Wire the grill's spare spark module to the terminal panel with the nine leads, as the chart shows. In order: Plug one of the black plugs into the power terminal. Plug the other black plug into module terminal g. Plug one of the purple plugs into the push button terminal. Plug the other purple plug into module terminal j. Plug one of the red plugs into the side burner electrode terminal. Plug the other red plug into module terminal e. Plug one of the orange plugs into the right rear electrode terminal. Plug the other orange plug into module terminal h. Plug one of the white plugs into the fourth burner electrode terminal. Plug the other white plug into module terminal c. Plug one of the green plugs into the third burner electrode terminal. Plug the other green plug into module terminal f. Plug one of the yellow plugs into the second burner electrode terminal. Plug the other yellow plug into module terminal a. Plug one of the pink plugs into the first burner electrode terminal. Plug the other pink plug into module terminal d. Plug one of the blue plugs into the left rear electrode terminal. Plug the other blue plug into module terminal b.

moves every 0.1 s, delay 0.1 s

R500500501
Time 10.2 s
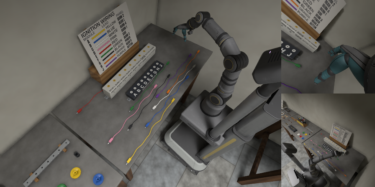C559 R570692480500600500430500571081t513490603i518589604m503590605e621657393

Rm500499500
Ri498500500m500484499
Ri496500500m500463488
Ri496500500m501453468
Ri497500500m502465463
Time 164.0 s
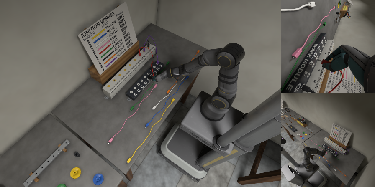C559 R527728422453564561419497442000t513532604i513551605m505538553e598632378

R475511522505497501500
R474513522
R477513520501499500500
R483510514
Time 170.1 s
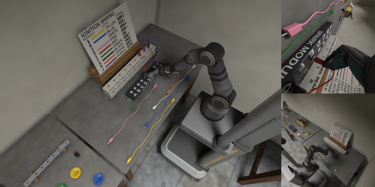C559 R514734434446555564422498437000t512533605i514546606m505537558e585641388

R501511502m500500499
R501513503
R501515503m500500501
R502517504
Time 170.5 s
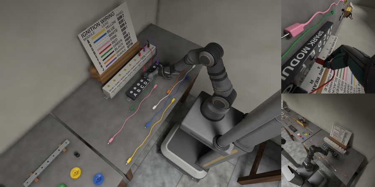C559 R514735433445554564423497437000t510535605i513548607m505537557e584642389

R502518504
R502519504
R502520503
hold
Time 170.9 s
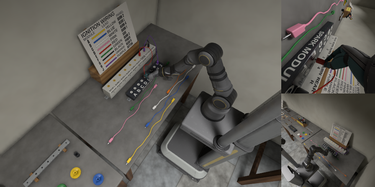C559 R514736433444552565423496437000t509536604i513549607m505537558e583643390

R501519504
R500513504
R500506503
R499502503
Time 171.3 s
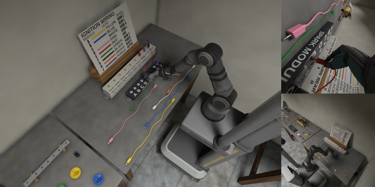C559 R514736433444552564423496437000t509536604i513550607m505537558e583643390

R499499503
R500499502
hold
hold
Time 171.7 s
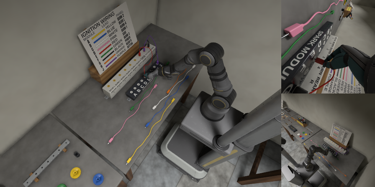C559 R514735434446554564422497437000t511535605i514548607m505537558e584641389

hold
R500500501t502507498i501490497
Rt502499499i500497498m500500502
R500499501t501492500i499505499m500500504
R500498501t501490499i499508499m500500504
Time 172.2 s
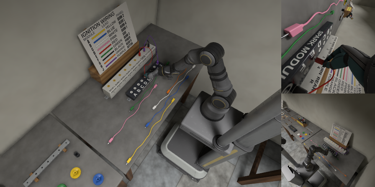C559 R514735434446555564422498437000t512534605i514547606m505537558e585641389

R499498501t501490499i499509499
R499498502t500494500i499505500
R498499502t500498500
R499500502
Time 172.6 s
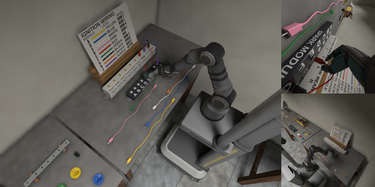C559 R514734434447555564422498437010t513524604i513555605m505537562e585641388

Ri500499500
R500501501
hold
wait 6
Rt500504500i500495500
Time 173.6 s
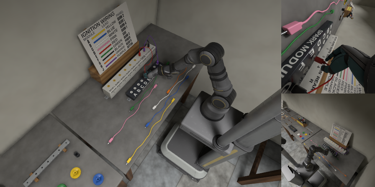C559 R513734434447555564422498437010t513523604i513555605m505537562e585641389

R500500501
Rt500504500i501495500
Rt500504500i501494500
Rt500504500i501495500
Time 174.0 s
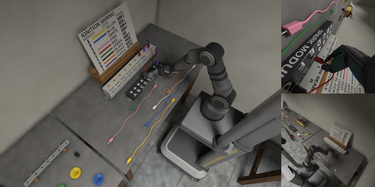C559 R513734434447555564422498437003t513527604i513550606m505537562e585641389

Rt500504500i501494500
Rt500504500i500496500
Rt500501500i500497499
Rt500507498i501491497
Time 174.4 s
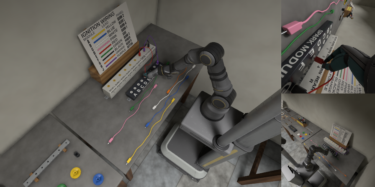C559 R513734434447555564422498437000t513530605i514546606m505537562e585641389

Rt501513496i503485495m500500497
Rt502518494i504482493
Rt502519493i503482492
R501503501i502482492m500500497
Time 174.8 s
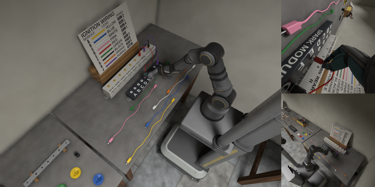C559 R513734434446555564422498437000t513531605i514543606m505537559e585641389

R501505500
R501508500m500500497
R501511500
R502513501m500500498
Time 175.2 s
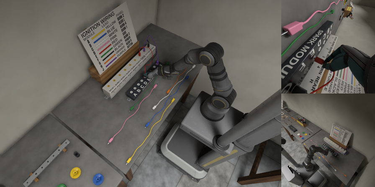C559 R513735434446554564422497437000t511531605i514544606m506537556e584641389

R502514501
R503515502m500500498
R502514502
R503515502
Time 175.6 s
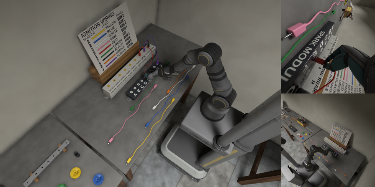C559 R513737434445553564423497437000t509533604i513546606m506537554e583643390

R503516502m500501499
R503517502
hold
R502513502
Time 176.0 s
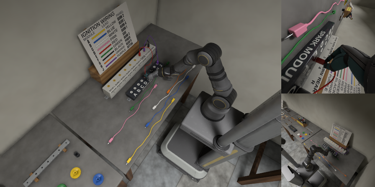C559 R514737434445552565423496437000t509533604i513546606m506538553e582643391

R501506502
R500500501
R500497501
R500496501
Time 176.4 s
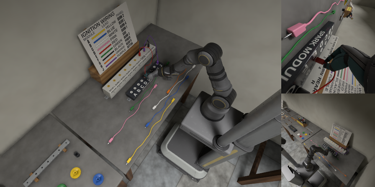C559 R513736434446554564422497437000t510533604i513546606m506538553e583643390

hold
hold
hold
Rt502514495i503483493
R501498500t501503498i501495497m500499504
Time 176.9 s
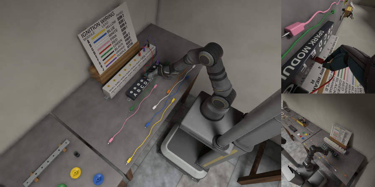C559 R513736434447555564422498437000t512533604i514545606m506538553e584642389

Rt500491500i499509499m500499507
Rt500487500i499513499m500500506
Rt500486500i499514499m500500502
Rt500492500i499508500m500500502
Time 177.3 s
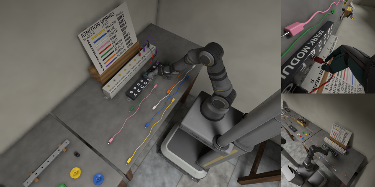C559 R513735434447555564422498437009t512524604i513554605m506537559e584641389

Rt500498500
hold
R501499500m500500502
R502498498i500499500
R505494495
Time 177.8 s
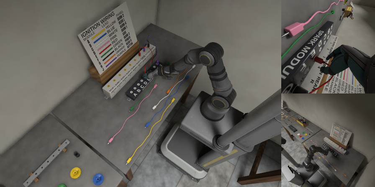C559 R513735434447555564422498437016t512520604i512560605m506537561e584641389

R509489490
R516482485
R523476479
R529474481498501499500
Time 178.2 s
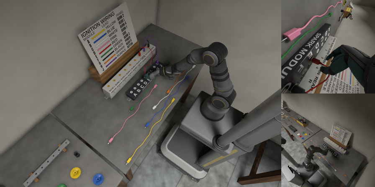C559 R517732431447555564422498437016t512520604i512559605m506537562e588638386

R534476488497503498500
R536484504494507496500
R537492521492510495500
R535500536490513493500
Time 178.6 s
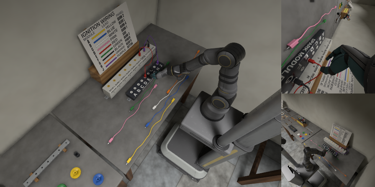C559 R528723426450558564420498440016t512520604i512559605m506537562e600631377

R535506547488515492500
R534510552487517491500
R534511555487517491500
R534511554488517491500
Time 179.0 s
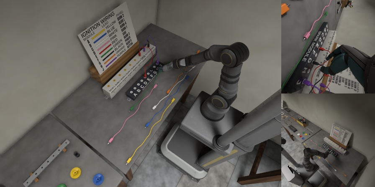C559 R542725441467571563411498455016t512520604i512559605m506537562e602631379

R535511553488517492500
R538510551489518493500
R542509548492520495500
R546508542495521497500
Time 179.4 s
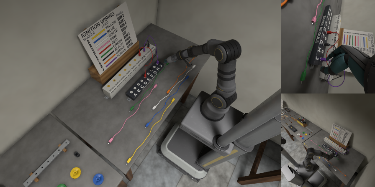C559 R555729460488582556403503475016t512520604i512559605m506537562e599635388

R550507537498521498500
R553506534501522500500
R555505532502522500500
R556505531503522501500
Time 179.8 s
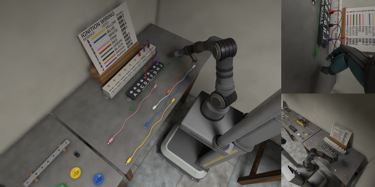C559 R573732475505585553400505501016t512520604i512559605m506537562e599638394

R556505531503522501500
R556506530503522501500
R556505531503523500500
R554507530503522500500
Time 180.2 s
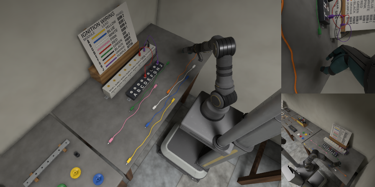C559 R594734486518583552404503529016t512520604i512559605m506537562e601640399

R550510529503520500500
R542513526502516500500
R533515521502512500500
R522515516502508500500
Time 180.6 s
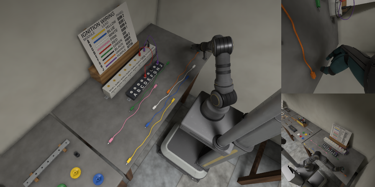C559 R613738496531582548415501552016t512520604i512559605m506537562e603646407

R512513510501504500500
R505509506
R501505502
hold
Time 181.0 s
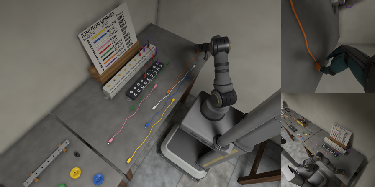C559 R620743501534581547419500558016t512520604i512559605m506537562e604651412

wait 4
R499499500
hold
R499499500
hold
hold
R502504503
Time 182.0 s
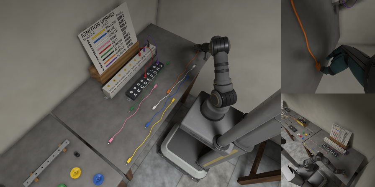C559 R619743501534581547419500558016t512520604i512559605m506537562e604651412

R505509505500501500500
R507515509
R508517510
R507516510
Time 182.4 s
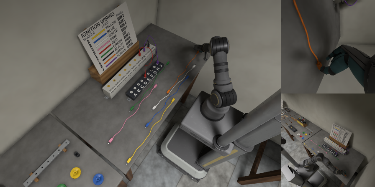C559 R621746502534581547419500559016t512520604i512559605m506537562e604653414

R505512507
R503507503
hold
hold
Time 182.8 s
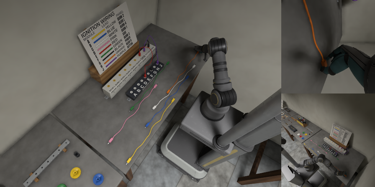C559 R623751505534581547419500559016t512520604i512559605m506537562e605658418

hold
Rt500504500i500496500
hold
Rt500504500i500496500
Rt500504500i500496500
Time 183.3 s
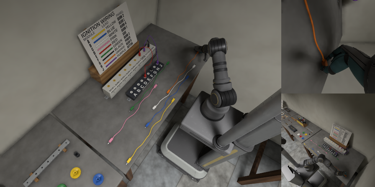C559 R623751505534581547419500559011t513523604i513556605m506537562e605658418

Ri500496500
Rt500503500i501495500
Rt500504500i501495500
Rt500504500i501495500
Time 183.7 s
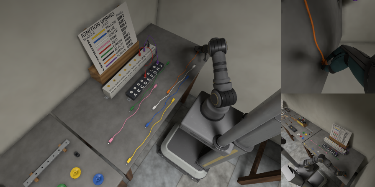C559 R623751505534581547419500559005t513526604i513551605m506537562e605658418

Rt500499500i500499500
Rt501508497i501491497m500500499
Rt502517493i503483492m500500497
Rt503524490i504478489
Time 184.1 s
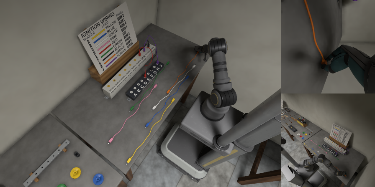C559 R623751505534581547419500559002t513528604i513549605m506537562e605658418

R499497500m500500497
R499493500m500500497
R496486498500500501500
R492479496499500503500m500500497
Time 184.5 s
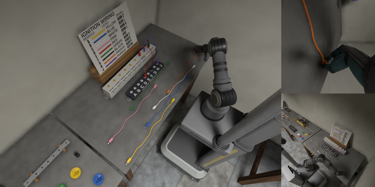C559 R623749505534581547419500559001t513529604i514548605m506537558e605658417

R484471493496500506500
R475466491493499509500
R466462489491498512500m500500498
R458461487489497515500
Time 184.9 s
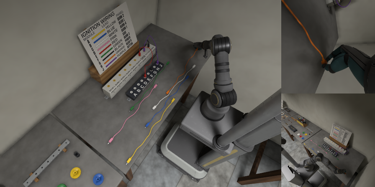C559 R616739502527586543419497558001t513529604i514548605m506537555e605651412

R454461486488496517500
R452462486487496518500m500501498
R452463486487497518500
R451464486487497518500
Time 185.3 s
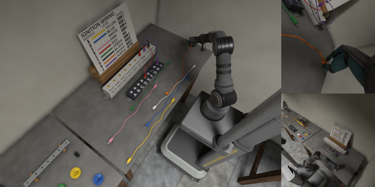C559 R599725497507595530418488556001t513529604i514548605m506538553e604645405

R452463486487497518500
R451463486487496518500
R451463486487496518500
R451464486487496519500
